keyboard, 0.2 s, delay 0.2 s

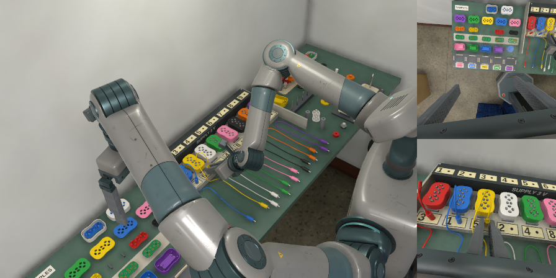R -72 1217 1070, -54 70 48, 66 0 75, 11. L -195 741 587, 0 100 0, 48 0 88, 128. Base. Camera 1264, -5 70 71, 100 7 0

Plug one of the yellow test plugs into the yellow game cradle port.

R> r6 s1 x11
